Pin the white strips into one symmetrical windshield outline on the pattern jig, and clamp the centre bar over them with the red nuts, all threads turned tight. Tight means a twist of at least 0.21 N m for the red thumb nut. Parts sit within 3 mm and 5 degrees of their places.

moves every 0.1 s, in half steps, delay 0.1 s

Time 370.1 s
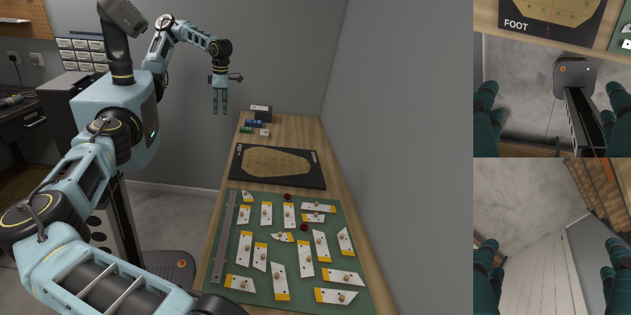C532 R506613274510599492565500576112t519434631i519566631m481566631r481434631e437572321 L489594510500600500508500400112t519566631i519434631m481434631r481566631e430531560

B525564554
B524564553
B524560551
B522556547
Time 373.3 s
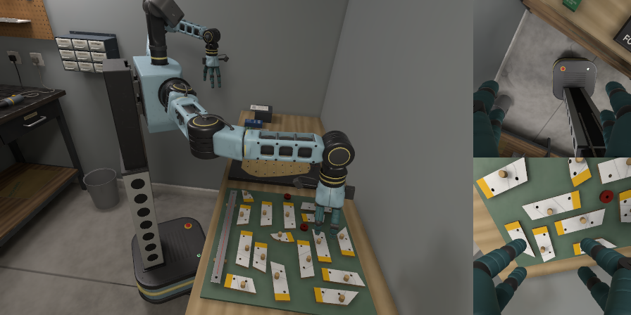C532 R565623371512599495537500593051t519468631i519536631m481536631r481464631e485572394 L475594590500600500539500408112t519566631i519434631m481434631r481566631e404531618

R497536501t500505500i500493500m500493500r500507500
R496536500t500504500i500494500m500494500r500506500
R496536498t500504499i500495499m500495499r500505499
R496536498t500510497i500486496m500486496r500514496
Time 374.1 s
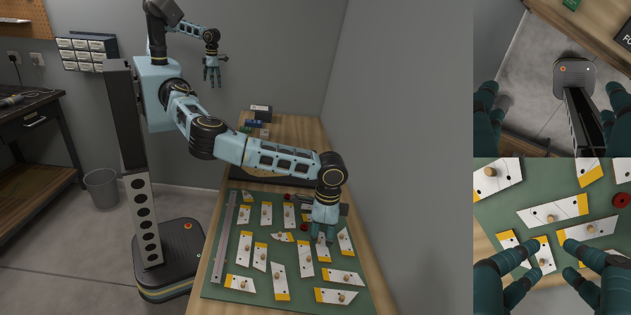C532 R566637371512599495537500593028t519478631i519522631m481522631r481478631e485573394 L475594590500600500539500408112t519566631i519434631m481434631r481566631e404531618

R496536498
R496536500i500501500
R497536501
R497536501
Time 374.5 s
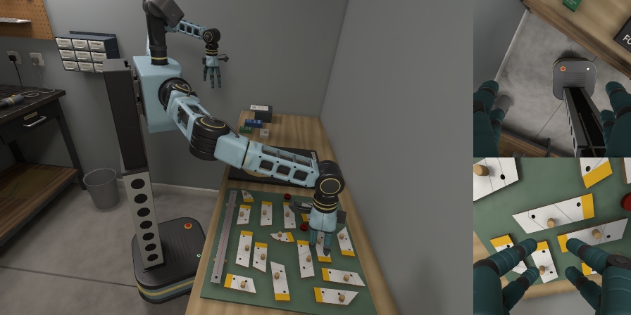C532 R565643370512599494538500593031t519476631i519523631m481523631r481477631e486574394 L475594590500600500539500408112t519566631i519434631m481434631r481566631e404531618

R498534499
R498532499
R496528498
R497520501
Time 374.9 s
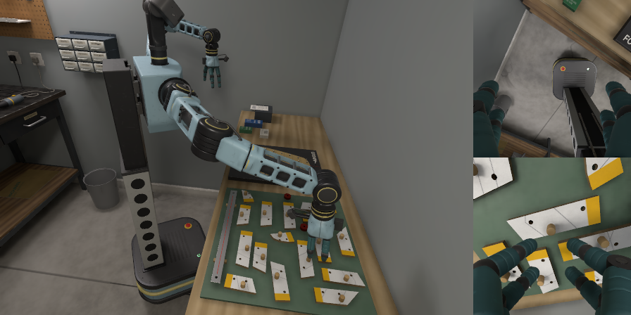C532 R566649370512599494538500593031t519476631i519524631m481523631r481477631e488575395 L475594590500600500539500408112t519566631i519434631m481434631r481566631e404531618

R497514501
R497506501
hold
hold
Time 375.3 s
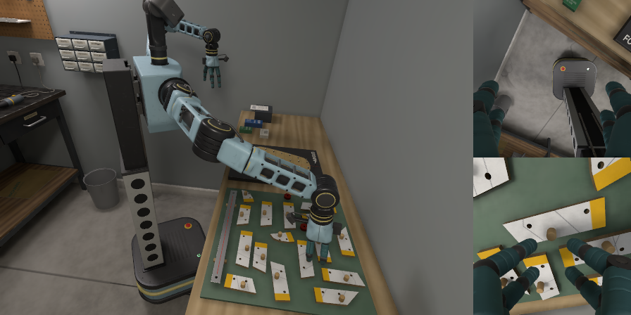C532 R566652370513599494538500593031t519476631i519524631m481523631r481477631e488576395 L475594590500600500539500408112t519566631i519434631m481434631r481566631e404531618

R497498501
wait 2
R499510502t500505500i500495500m500495500r500505500
R500522500
R500528500t500505500i500495500m500494500r500505500
R498526499t500505500i500495500m500494500r500506500
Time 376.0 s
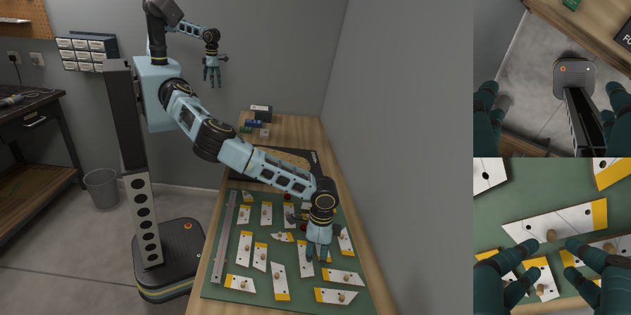C532 R566655370512599495538500593023t519481631i519520631m481519631r481480631e490577396 L475594590500600500539500408112t519566631i519434631m481434631r481566631e404531618

R497518501t500505500i500495500m500494500r500505500
R497512501t500505500i500495500m500494500r500505500
R497504501t500505500i500495500m500494500r500506500
Rt500505500i500495500m500494500r500505500
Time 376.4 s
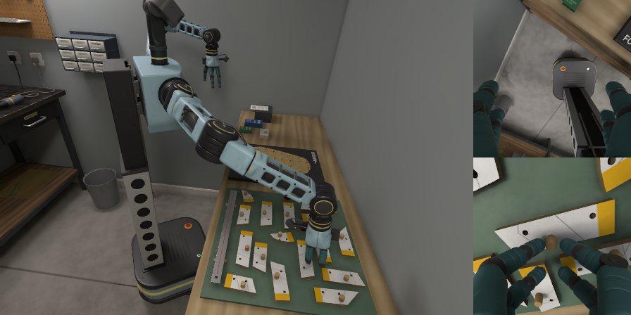C532 R566658370513599495538500593013t519486631i519515631m481513631r481486631e491578397 L475594590500600500539500408112t519566631i519434631m481434631r481566631e404531618

Rt500501500i500497500m500494500r500505500
Ri500500499m500494500r500506500
Ri500500499r500506500
Rt500504499i500495499m500498499r500502499
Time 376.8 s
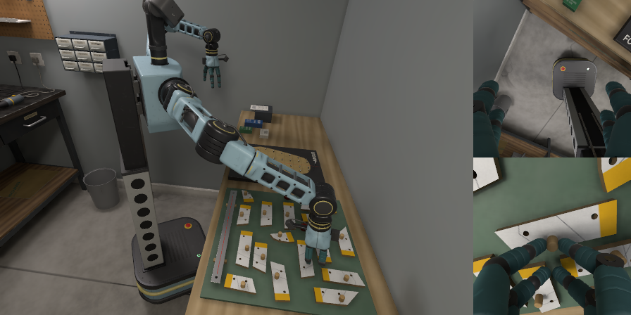C532 R566658370513599494538500593011t519487632i519514632m481507631r481492631e491578397 L475594590500600500539500408112t519566631i519434631m481434631r481566631e404531618

Rt500505498i500492498m500496497r500504497
hold
Rm500495498
Rt500505499
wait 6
R497492501
R497486501
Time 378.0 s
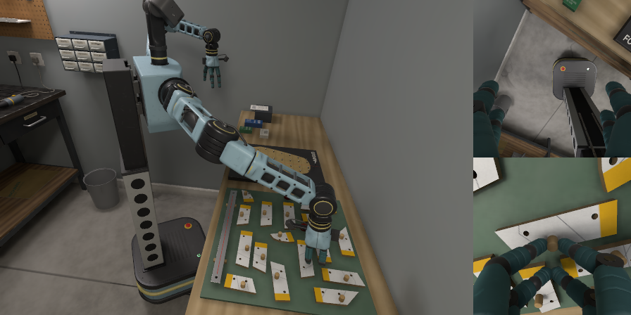C532 R566658370513599494538500593009t519488632i519513632m481505631r481492630e491578397 L475594590500600500539500408112t519566631i519434631m481434631r481566631e404531618

R497476501
R497464501
R497452503
R497444501
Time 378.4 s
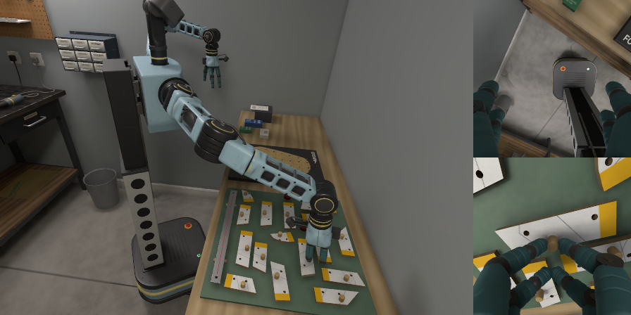C532 R566654370513599494538500593009t519488632i519513632m481505631r481492630e489576396 L475594590500600500539500408112t519566631i519434631m481434631r481566631e404531618

R497452501
R498462504501498498500
R494464519500490500500
R491460540500480500500
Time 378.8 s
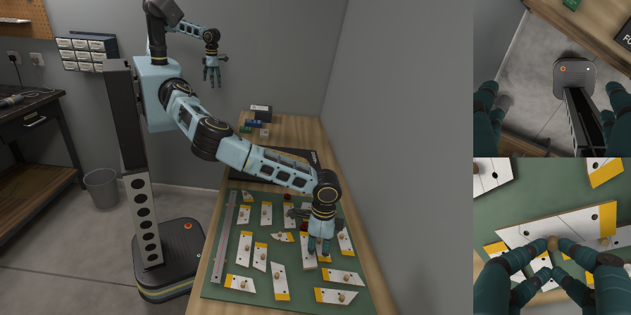C532 R566647370513599494538500593009t519488632i519513632m481505631r481492630e487575395 L475594590500600500539500408112t519566631i519434631m481434631r481566631e404531618

R485466572500462500500
R481480601500446500500
R475492635502428501500e465494485
R470498660502414501500
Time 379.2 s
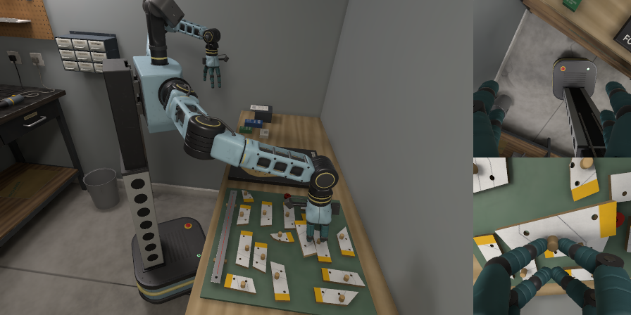C532 R564642383514599497515501599009t519488632i519513632m481505631r481492630e481572392 L475594590500600500539500408112t519566631i519434631m481434631r481566631e404531618

R466498675502406501500
R461498680502402501500
R459498681502402501500
R457500680504402502500
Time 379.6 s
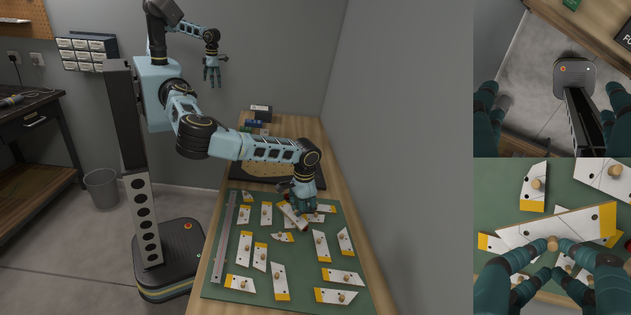C532 R559642411514599504462502593009t519488632i519513632m481505631r481492630e478571391 L475594590500600500539500408112t519566631i519434631m481434631r481566631e404531618

R455500679504402502500
R453500678503402503500
R452498676502402501500
R453500674502402501500
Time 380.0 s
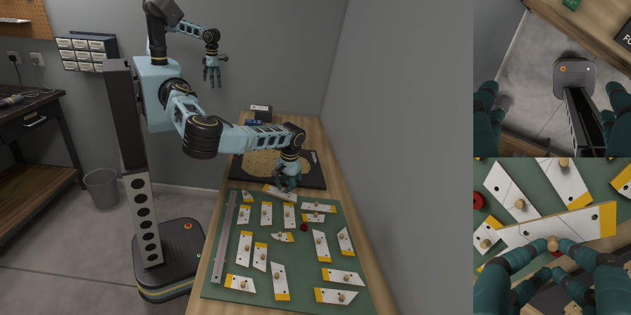C532 R552642438509599510423501563009t519488632i519513632m481505631r481492630e483572393 L475594590500600500539500408112t519566631i519434631m481434631r481566631e404531618

R452498671502402501500
R450500671502402501500e592528559
R451498669502402501500
R453498665502404501500
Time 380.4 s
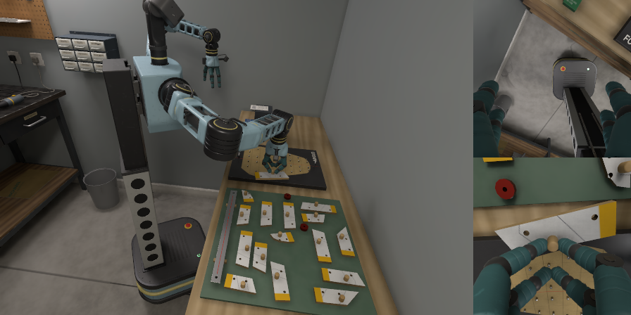C532 R545642467502599514401500511009t519488632i519513632m481505631r481492630e496577400 L475594590500600500539500408112t519566631i519434631m481434631r481566631e404531618

R452498662502404501500
R453498661502404501500
R453498659502404501500
R455498655502406501500
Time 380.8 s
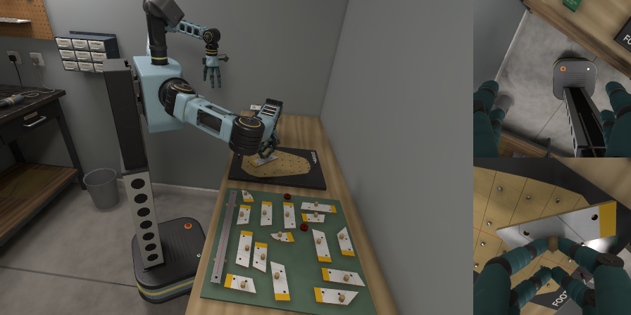C532 R537642495493599512410500456009t519488632i519513632m481505631r481492630e513582417 L475594590500600500539500408112t519566631i519434631m481434631r481566631e404531618

R458498639503414499500
R464502620503424499500
R473518591503442499500
R480534564503458499500
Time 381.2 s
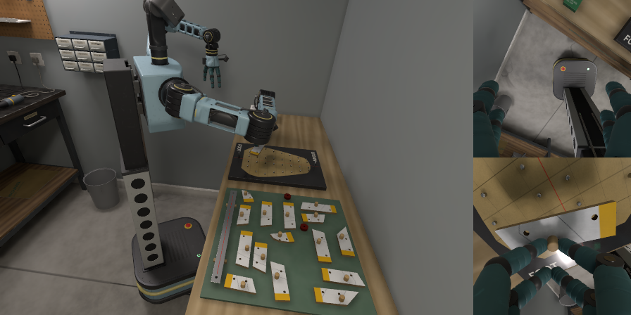C532 R530642519488599507445499417009t519488632i519513632m481505631r481492630e523585440 L475594590500600500539500408112t519566631i519434631m481434631r481566631e404531618

R489534535503476499500
R496524514
hold
hold
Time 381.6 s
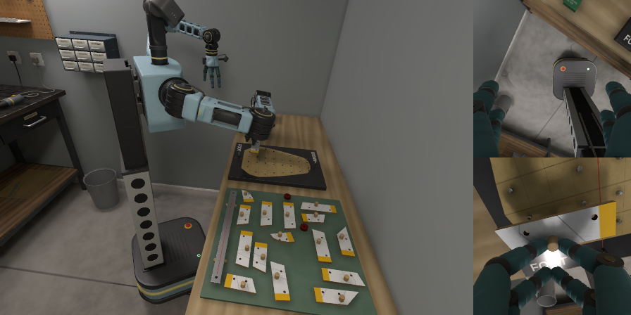C532 R527647528486599505462500407009t519488632i519513632m481505631r481492630e524588449 L475594590500600500539500408112t519566631i519434631m481434631r481566631e404531618

hold
hold
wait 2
R500500496
hold
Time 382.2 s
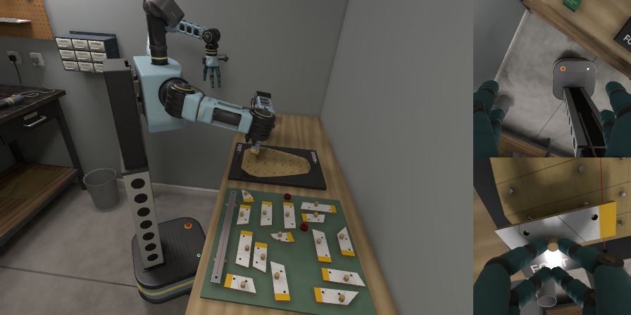C532 R528647528487599506462500408009t519488632i519513632m481505631r481492630e524588449 L475594590500600500539500408112t519566631i519434631m481434631r481566631e404531618

hold
R499500497
hold
hold
R503510499497498497500
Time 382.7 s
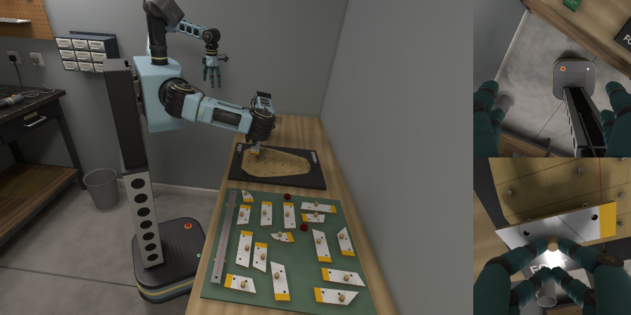C532 R528648527487599506462500408009t519488632i519513632m481505631r481492630e524588448 L475594590500600500539500408112t519566631i519434631m481434631r481566631e404531618

R506520501494494493500
R506524501
R503522499
R501518498
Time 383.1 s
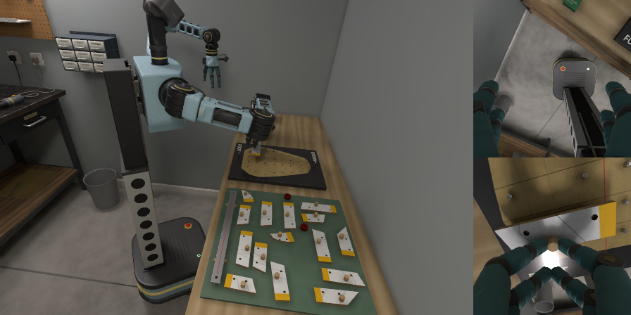C532 R529651528489599503464499407009t519488632i519513632m481505631r481492630e524589450 L475594590500600500539500408112t519566631i519434631m481434631r481566631e404531618

R499514497
R498512499
R498512499
R498512499
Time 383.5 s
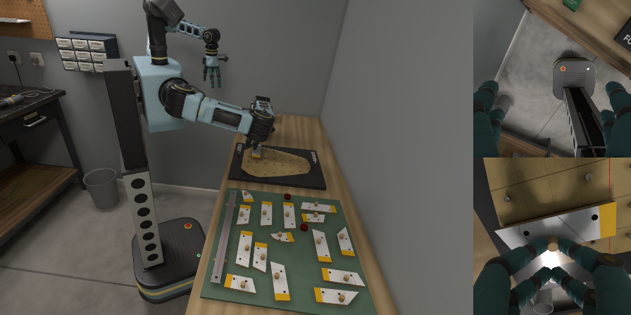C532 R529653528489599503464499407009t519488632i519513632m481505631r481492630e524590450 L475594590500600500539500408112t519566631i519434631m481434631r481566631e404531618

R498510499
R498506499
hold
hold
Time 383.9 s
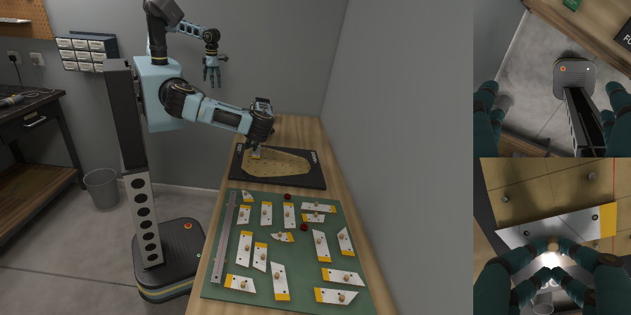C532 R529655528489599503464499407009t519489632i519513632m481505631r481492630e524591451 L475594590500600500539500408112t519566631i519434631m481434631r481566631e404531618

Rt500502499i500496499m500498499r500502499
R499498497t500501500i500501500m500499500r500499500
R499490497t500498500i500502500m500502500r500498500
R499480497t500496500i500504500m500505500r500496500
R498462499t500489499i500509499m500514500r500490500
R498450499t500488499i500511499m500516500r500487500e505474498
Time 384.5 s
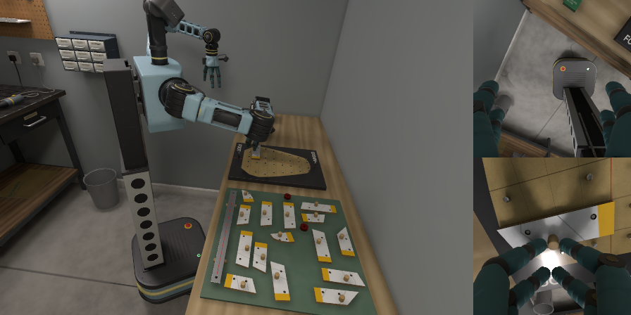C532 R529652528489599503464499407018t519484632i519518632m481510631r481488631e524590450 L475594590500600500539500408112t519566631i519434631m481434631r481566631e404531618

R498454499t500492499i500507499m500513500r500489500
R500464496t500497500i500502499m500508500r500493500
R507468485500506500500
R516466470500514500500
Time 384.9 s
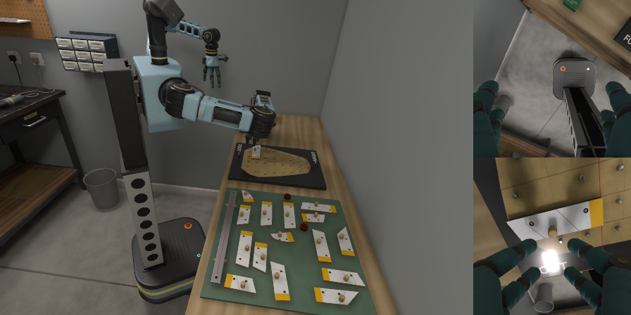C532 R529646527490599503464499407032t519476631i519524631m481523631r481478631e524587450 L475594590500600500539500408112t519566631i519434631m481434631r481566631e404531618

R531472446499526502500
R545484424499538502500
R560494400499550502500
R572498383500560500500
